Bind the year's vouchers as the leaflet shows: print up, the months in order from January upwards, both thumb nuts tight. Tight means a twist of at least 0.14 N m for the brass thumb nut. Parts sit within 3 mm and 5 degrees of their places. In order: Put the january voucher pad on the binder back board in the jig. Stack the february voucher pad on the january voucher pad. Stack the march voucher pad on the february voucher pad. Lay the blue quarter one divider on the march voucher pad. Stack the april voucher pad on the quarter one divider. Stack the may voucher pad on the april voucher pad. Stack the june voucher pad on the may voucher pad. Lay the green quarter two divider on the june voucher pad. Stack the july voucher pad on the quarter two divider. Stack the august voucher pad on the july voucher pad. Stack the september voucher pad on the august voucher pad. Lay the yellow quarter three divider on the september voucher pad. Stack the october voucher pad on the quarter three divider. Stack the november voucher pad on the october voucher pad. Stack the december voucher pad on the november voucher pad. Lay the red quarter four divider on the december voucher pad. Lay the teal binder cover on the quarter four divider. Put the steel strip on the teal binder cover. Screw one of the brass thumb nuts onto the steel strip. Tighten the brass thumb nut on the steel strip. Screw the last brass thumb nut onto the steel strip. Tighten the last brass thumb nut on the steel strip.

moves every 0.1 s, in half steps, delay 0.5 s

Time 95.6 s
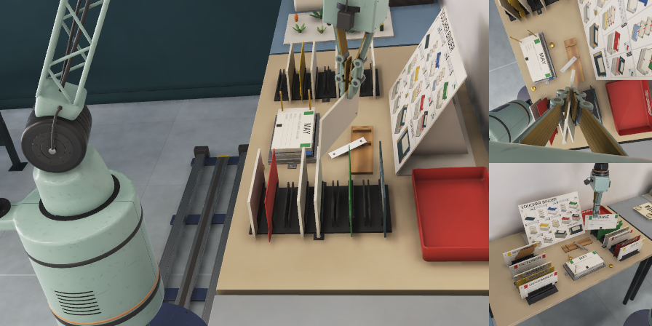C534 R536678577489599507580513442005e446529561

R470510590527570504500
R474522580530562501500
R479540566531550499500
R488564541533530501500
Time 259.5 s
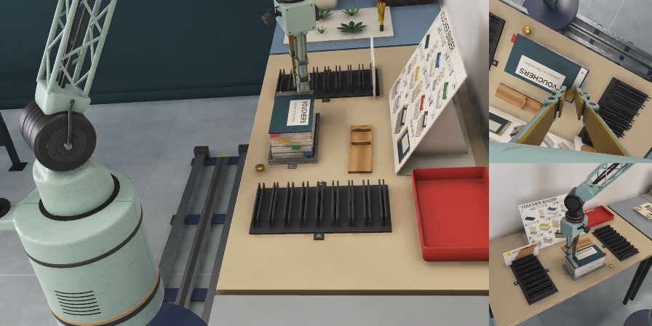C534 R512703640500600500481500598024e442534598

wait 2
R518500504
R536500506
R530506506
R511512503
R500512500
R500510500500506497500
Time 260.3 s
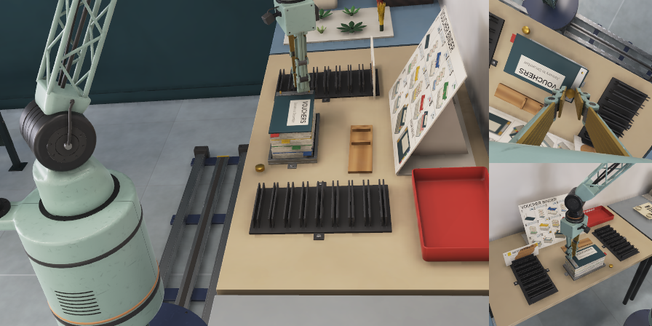C534 R512703640500600500481500598024e442534597

R500506500500534500500
R500504500500564500500
R500502500500582500500
R500502500500586500500
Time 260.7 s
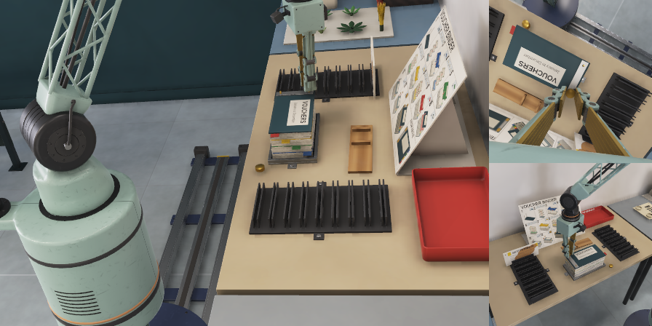C534 R517705641499600500481500598024e446536599

R500502500500586500500
R500502500500586500500
R500502500500584500500
R500502500501584501500
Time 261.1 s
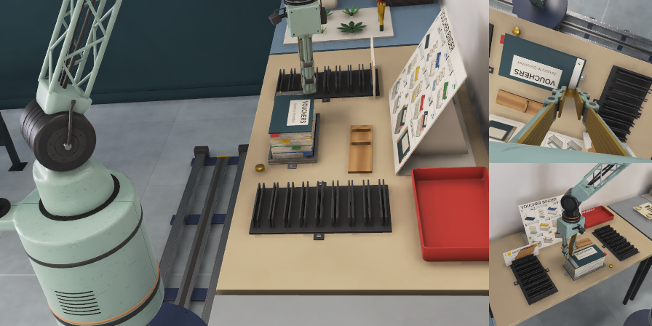C534 R517706641500600500504500600024e446536599

R500502500501586501500
R500502500500586500500
R501502501500586500500
R501502501500584500500
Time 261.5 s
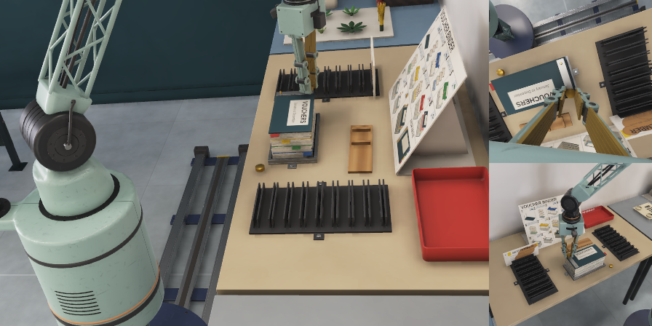C534 R517706641501600500561500579024e446536599

R501502501501586501500
R501502501500586500500
R501502501500586500500
R501502501500584500500
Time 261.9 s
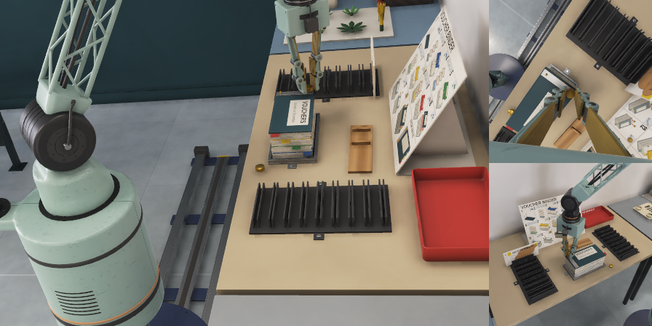C534 R517706641500600500596500529024e446536599

R501502501500584500500
R501502501500584500500
R501502501501586499500
R501502501501586499500
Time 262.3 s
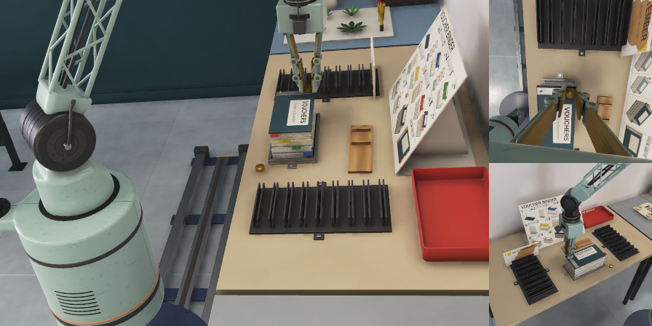C534 R516706641500600500595500468024e446536599

R501502501500586500500
R501502501500584500500
R501502501500586500500
R500502500501586499500
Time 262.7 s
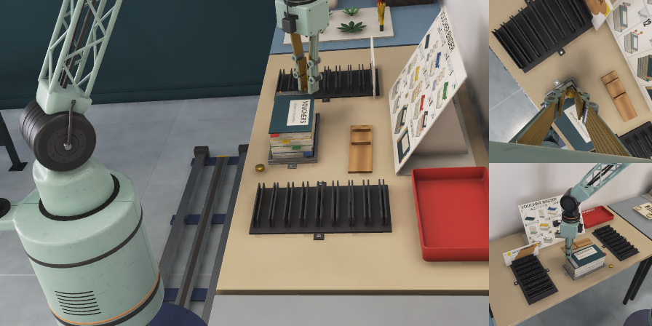C534 R516706641500600499560500420024e446537599

R503502500500584500500
R501500499500584500500
R501502501500586500500
R500502500501586499500
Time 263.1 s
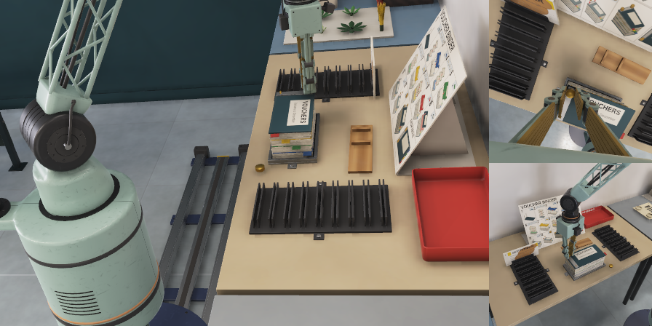C534 R516706641500600500502500400024e446537599

R500502500500584500500
R501500499500584500500
R501500499500586500500
R500500500500586500500
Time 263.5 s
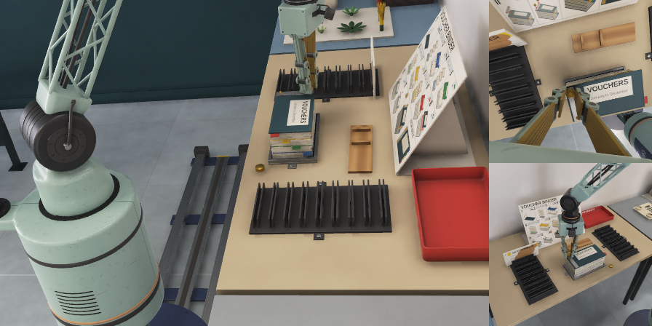C534 R516706641499600500444499417024e446537599

R500502500500586500500
R500502500499586499500
R500500500500584500500
R500500500500584500500
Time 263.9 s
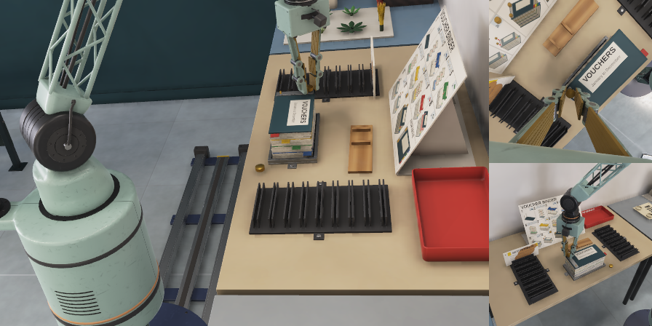C534 R517706641499600500407499464024e446537599

R500500500500564500500
R500500500500532500500
hold
hold
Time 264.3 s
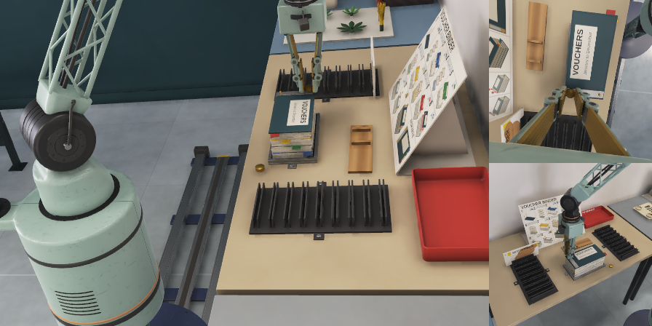C534 R517706641500600500403500525024e446537599

R500502500500496500510
R500502500500488500509
R500502500500460500500
R500500500500432500500
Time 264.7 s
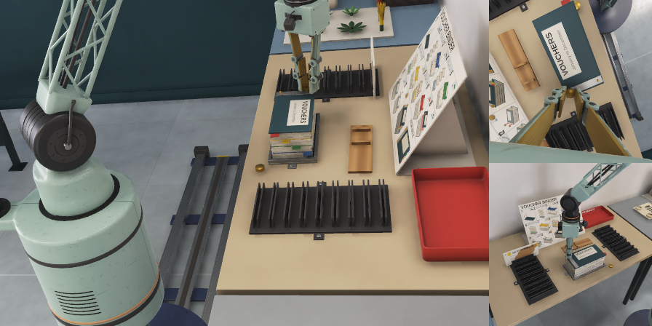C534 R517706641500600500423500564024e446537599

R500498500500418500500
R500500500500414500500
R500500500500414500500
R500500500500416500500
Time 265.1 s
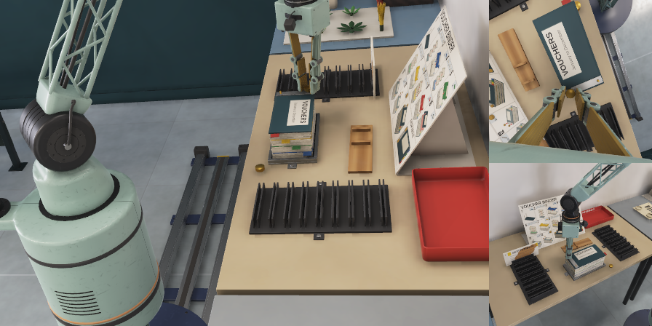C534 R517706641500600500421500562033e446537599

R500500500500416500500
R500500500500414500500
R500500500500416500500
R500500500500416500500
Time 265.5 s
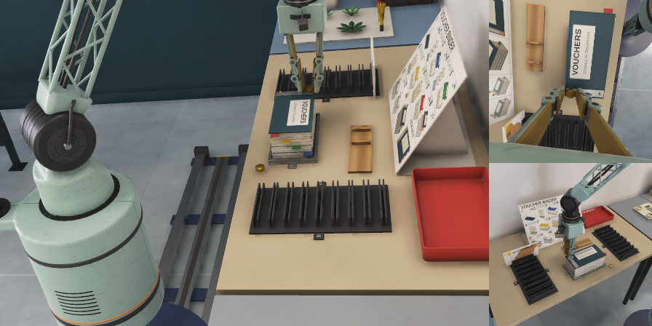C534 R517706641500600500401500513033e446537599

R500500500500416500500
R500500500500416500500
R500500500500416500500
R500500500500416500500
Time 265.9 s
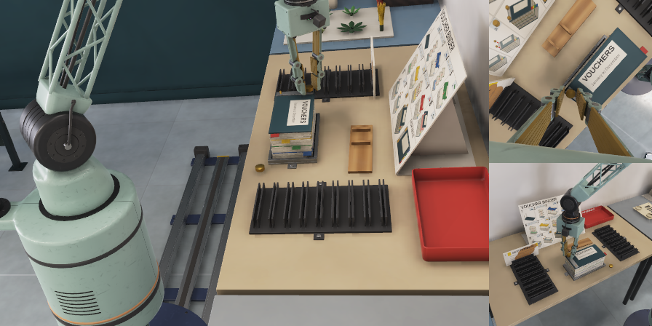C534 R517706641500600500412500453033e446537599

R500500500500416500500
R500500500500414500500
R500500500500414500500
R500500500500416500500
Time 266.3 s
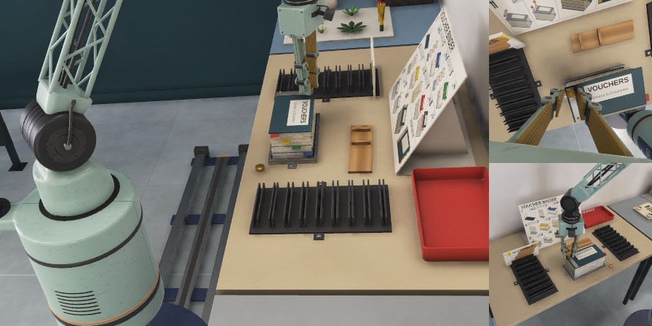C534 R517706641500600500454500411033e446537599

R500500500500416500500
R500500500500416500500
R500500500500416500500
R500500500500416500500
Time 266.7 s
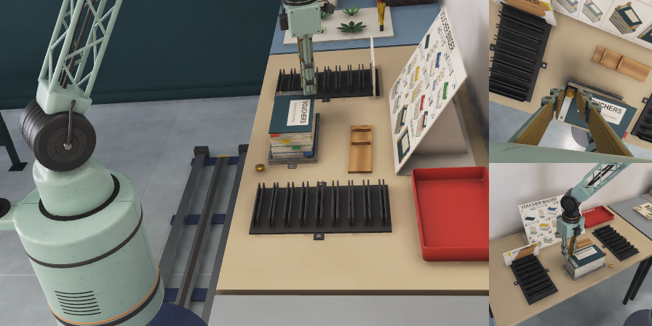C534 R517706641500600500514500401033e446536599

R500500500500414500500
R500500500500416500500
R500500500500416500500
R500500500500416500500
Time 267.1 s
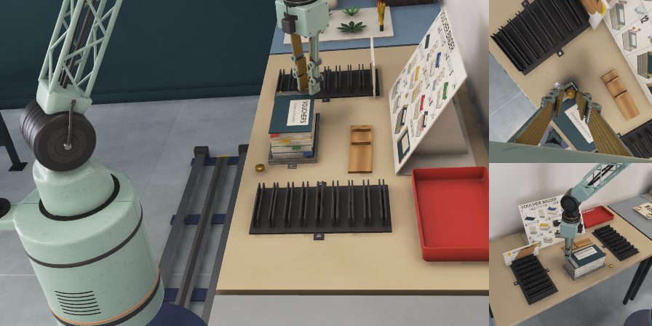C534 R517706641500600500568500427033e446537599

R500500500500414500500
R500500500500414500500
R500500500500416500500
R500500500500416500500
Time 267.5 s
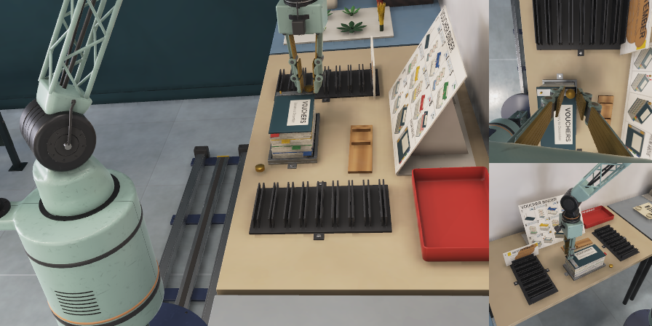C534 R516706641500600500598500479033e446537599

R500500500500416500500
R500500500500416500500
R500500500500416500500
R500500500500416500500
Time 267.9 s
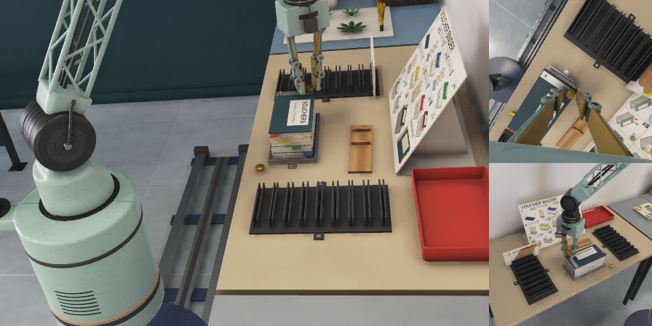C534 R517706641500600500592500539033e446537599

R500500500500414500500
R500500500500414500500
R500500500500438500500
R500500500500470500500
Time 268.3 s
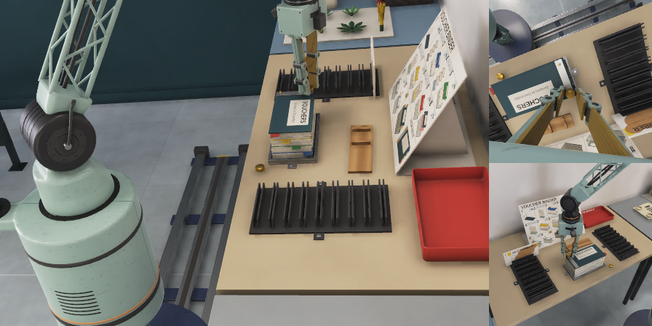C534 R517706641500600500553500585033e446537599

hold
hold
R500500500500502500467
R500500500500504500500
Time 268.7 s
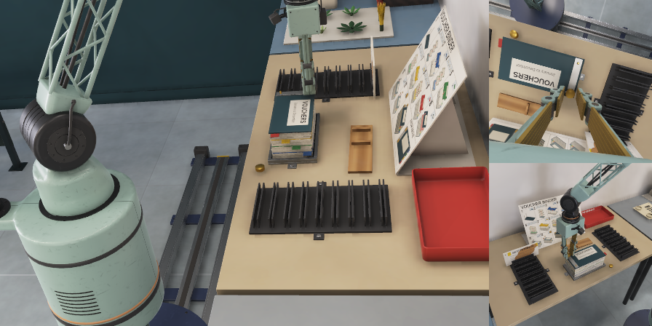C534 R517706641500600500494500600033e446537599

R500500500500512500500
R500500500500540500500
R500500500500568500500
R500500500500582500500
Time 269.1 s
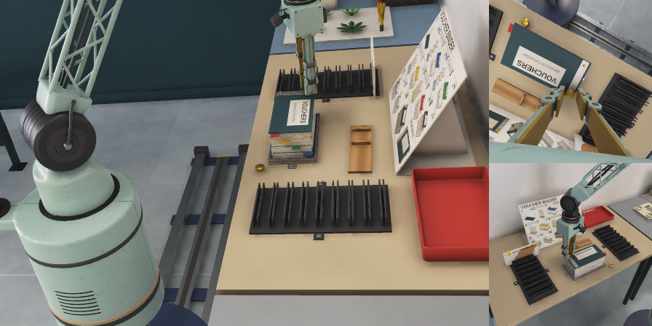C534 R517706641500600500481500598033e446537599

R500500500500584500500
R500500500500586500500
R500500500500586500500
R500500500500586500500
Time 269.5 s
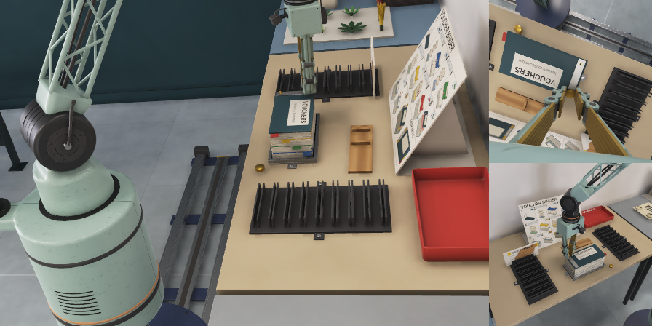C534 R517706641500600500500500600023e446537599

R500500500500584500500
R500500500500584500500
R500500500500584500500
R500500500500584500500
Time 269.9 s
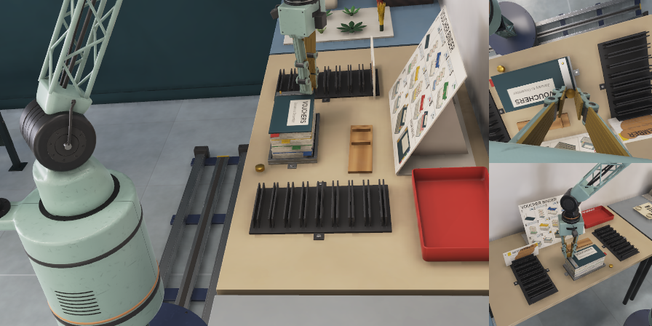C534 R517706641500600500557500582023e446537599

R500500500500584500500
R500500500500584500500
R500500500500586500500
R500500500500586500500
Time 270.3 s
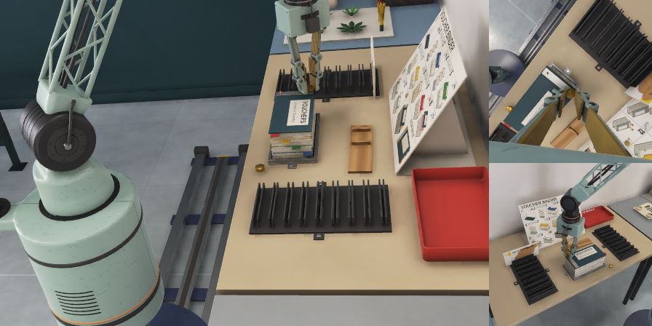C534 R517706641500600500594500534023e446537599

R500500500500584500500
R500500500500584500500
R501500501500584500500
R501500501500584500500
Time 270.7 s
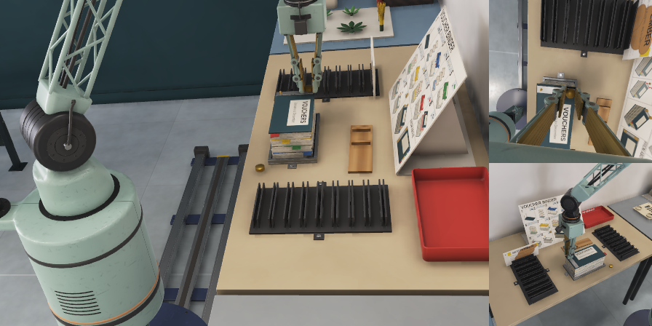C534 R517706641500600500597500474023e446537599

R500500500500584500500
R500500500500586500500
R500500500500586500500
R501500501500584500500
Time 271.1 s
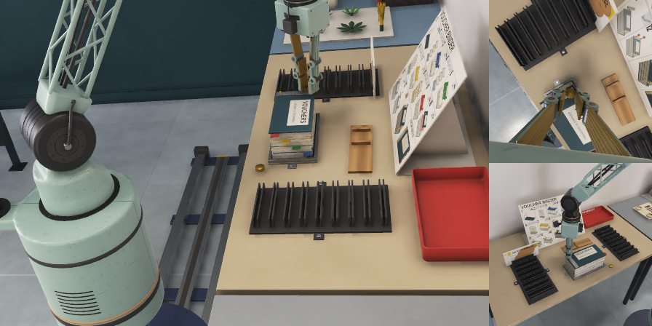C534 R516706641500600500564500423023e446536599

R500500500500584500500
R500500500500584500500
R500500500500584500500
R500500500500584500500
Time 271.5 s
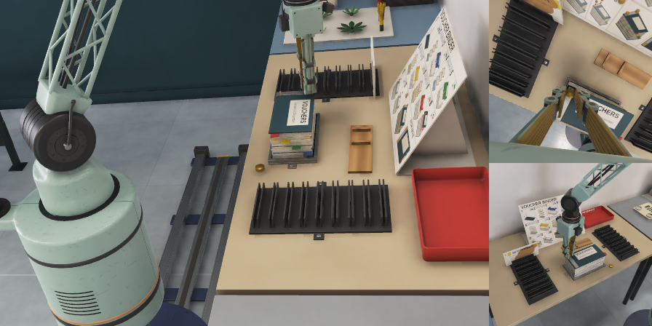C534 R516706641500600500508500400023e446536599

R500500500500586500500
R500500500500586500500
R500500500500584500500
R500500500500584500500
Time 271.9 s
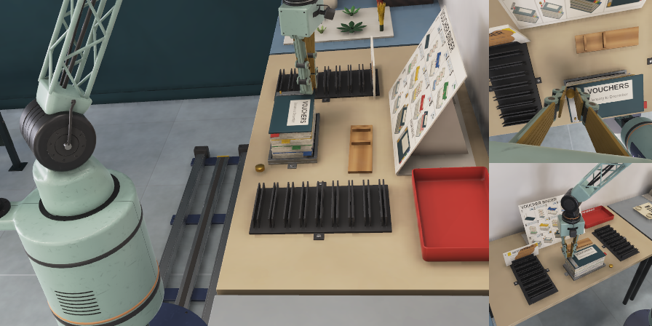C534 R516706641500600500450500413023e446536599

R500500500500586500500
R500500500500586500500
R500500500500584500500
R500500500500584500500
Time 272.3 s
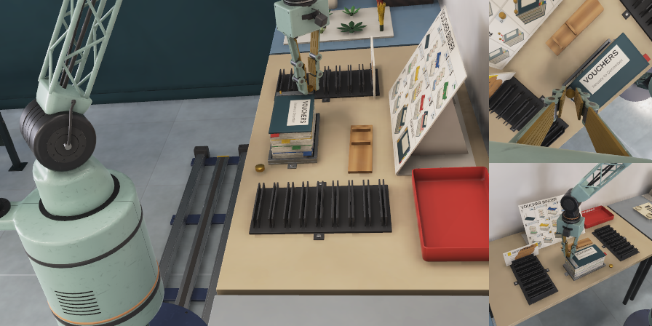C534 R517706641500600500409500458023e446536599

R500500500500584500500
R500500500500564500500
R500500500500532500500
hold
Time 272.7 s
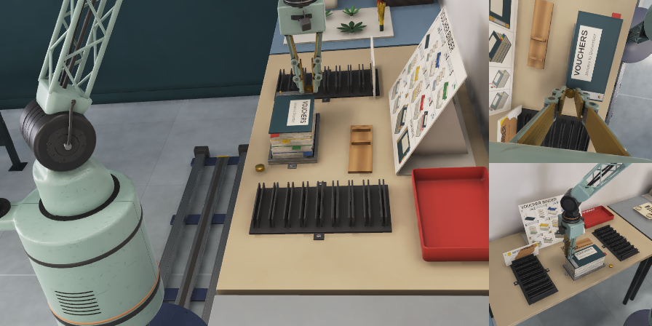C534 R517706641500600500402500518023e446537599

hold
R500500500500498500510
R500500500500496500500
R500500500500488500500
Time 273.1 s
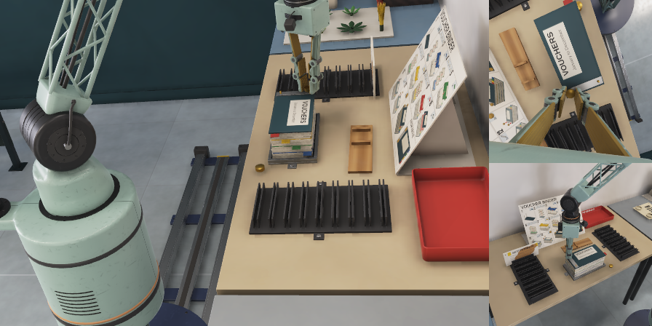C534 R517706641500600500423500564023e446537599

R500500500500460500500
R500500500500432500500
R500500500500418500500
R500500500500416500500
R500500500500416500500
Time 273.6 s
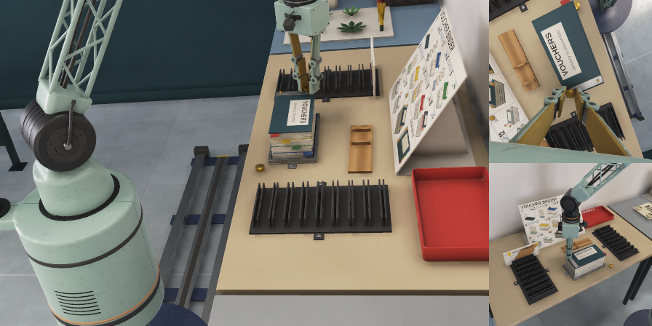C534 R517706641500600500423500564030e446537599

R500500500500414500500
R500500500500414500500
R500500500500416500500
R500500500500416500500
